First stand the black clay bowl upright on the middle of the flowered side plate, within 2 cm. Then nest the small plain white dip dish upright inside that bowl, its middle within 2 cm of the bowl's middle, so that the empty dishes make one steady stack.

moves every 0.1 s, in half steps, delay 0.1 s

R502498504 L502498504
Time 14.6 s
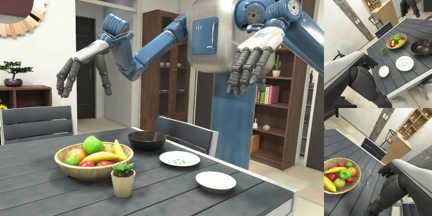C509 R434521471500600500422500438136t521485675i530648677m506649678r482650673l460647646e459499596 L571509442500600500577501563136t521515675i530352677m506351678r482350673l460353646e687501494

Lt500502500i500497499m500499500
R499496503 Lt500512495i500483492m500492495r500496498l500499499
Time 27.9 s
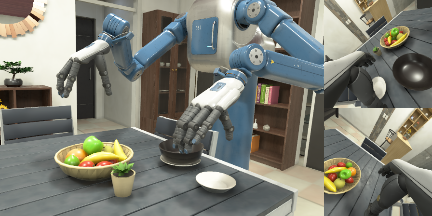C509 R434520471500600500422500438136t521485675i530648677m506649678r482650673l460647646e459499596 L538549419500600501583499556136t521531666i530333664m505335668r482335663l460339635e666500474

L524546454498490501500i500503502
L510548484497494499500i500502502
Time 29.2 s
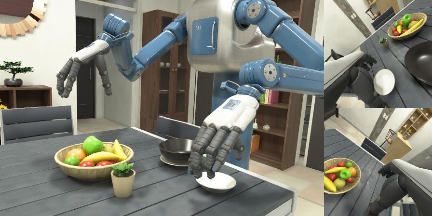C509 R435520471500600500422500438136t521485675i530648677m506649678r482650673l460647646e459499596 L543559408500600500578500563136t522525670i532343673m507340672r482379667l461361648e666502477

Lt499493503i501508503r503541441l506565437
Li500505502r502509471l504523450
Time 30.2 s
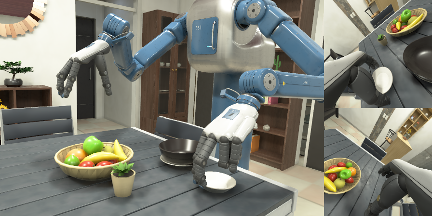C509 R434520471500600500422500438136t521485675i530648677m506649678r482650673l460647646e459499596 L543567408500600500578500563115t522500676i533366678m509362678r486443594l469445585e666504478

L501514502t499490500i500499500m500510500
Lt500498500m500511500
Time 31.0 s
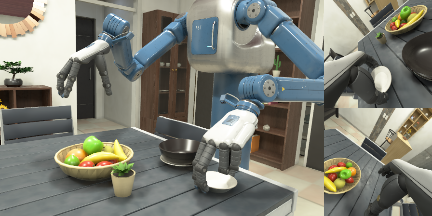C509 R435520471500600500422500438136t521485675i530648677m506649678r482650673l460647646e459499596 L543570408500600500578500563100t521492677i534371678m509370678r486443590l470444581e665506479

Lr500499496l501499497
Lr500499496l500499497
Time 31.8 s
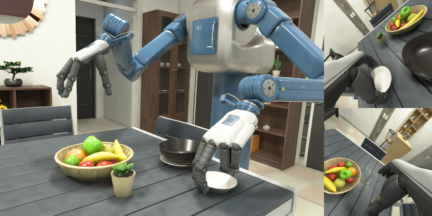C509 R434520471500600500422500438136t521485675i530648677m506649678r482650673l460647646e459499596 L544570408500600500578500563099t521491676i534371678m509370678r486441581l469441573e665506479

L501438502
L500420504498500501500i499515501r499498499e504484485
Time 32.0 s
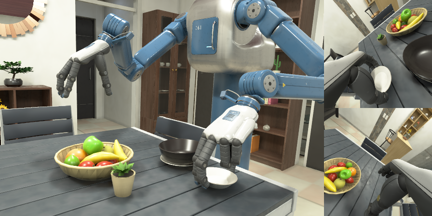C509 R434521471500600500422500438136t521485675i530648677m506649678r482650673l460647646e459499596 L543565408500600500578500563099t521491676i534371678m509370678r486440580l469441572e666505478

L495412512496500504500
L488414526493500508500
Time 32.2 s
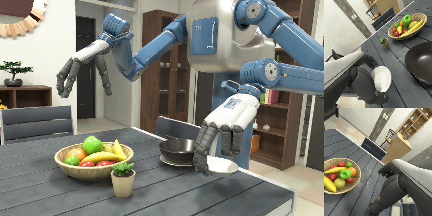C509 R435521471500600500422500438136t521485675i530648677m506649678r482650673l460647646e459499596 L543557408499600499578502563099t521491676i534371678m509370678r486439580l469441572e667503477

L478434546490500512500
L468458565491500513500
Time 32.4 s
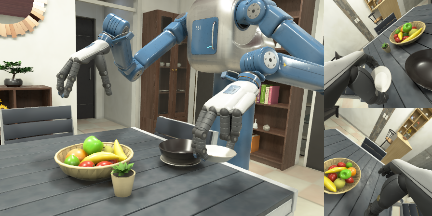C509 R434520471500600500422500438136t521485675i530648677m506649678r482650673l460647646e459499596 L541548411495600495577507563099t521491676i534371678m509370678r485439579l469441572e669501477

L459482579489500514500
L456494582489500514500
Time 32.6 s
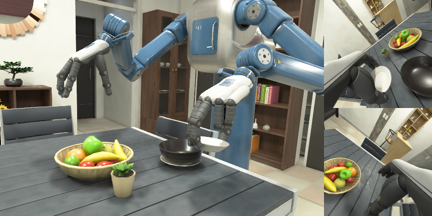C509 R435520471500600500422500438136t521485675i530648677m506649678r482650673l460647646e459499596 L537544418490599492577513563099t521491676i534371678m509370678r485439579l469441572e670504480

L455500585489502514500
L454500583489502514500
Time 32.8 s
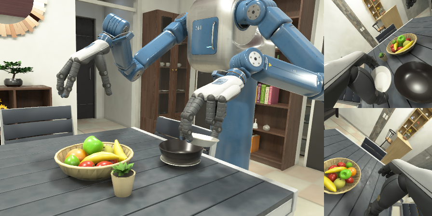C509 R434520471500600500422500438136t521485675i530648677m506649678r482650673l460647646e459499596 L532545426485598487576520562099t521491676i534371678m509370678r485439579l469441572e669509486

L454500583489500514500
L457500579491500513500
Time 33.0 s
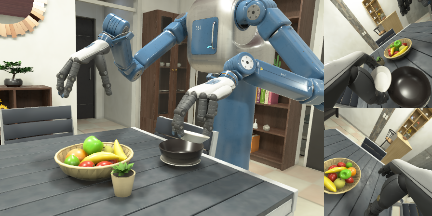C509 R434520471500600500422500438136t521485675i530648677m506649678r482650673l460647646e459499596 L527545435480596483575527561099t521491676i534371678m509370678r485439579l469441572e668515493

L460498569494502510500
L469498555496500506500
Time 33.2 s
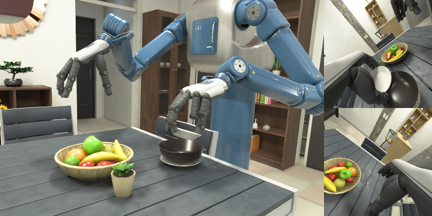C509 R435520471500600500422500438136t521485675i530648677m506649678r482650673l460647646e459499596 L522545442475595480574532560099t521491676i534371678m509370678r485439579l469441572e665521501

L483498533497500504500
hold
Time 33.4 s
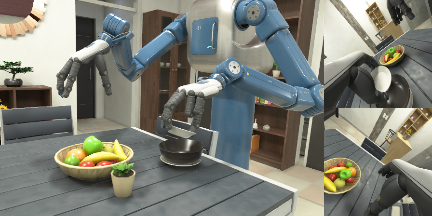C509 R434520471500600500422500438136t521485675i530648677m506649678r482650673l460647646e459499596 L519545447474594479573534559099t521491676i534371678m509370678r485439579l469441572e663525505

hold
hold
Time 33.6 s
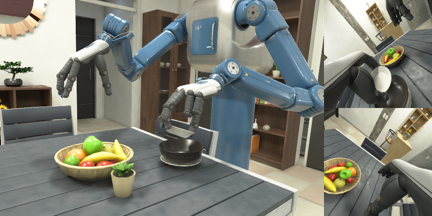C509 R434520471500600500422500438136t521485675i530648677m506649678r482650673l460647646e459499596 L519545448473594478573535559099t521491676i534371678m509370678r485439579l469441572e662526507

L500514504
L496530506
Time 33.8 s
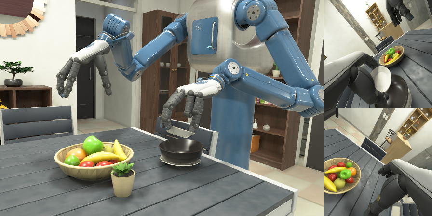C509 R435520471500600500422500438136t521485675i530648677m506649678r482650673l460647646e459499596 L519545447473594478573535559099t521491676i534371678m509370678r485439579l469441572e662526507

L496540506
L500540504
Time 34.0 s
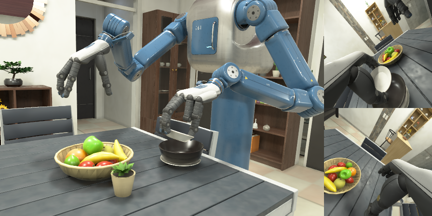C509 R434520471500600500422500438136t521485675i530648677m506649678r482650673l460647646e459499596 L519550448473594478573534559099t521491676i534371678m509370678r485439579l469441572e662526508

L502538504
L501532502500500500500
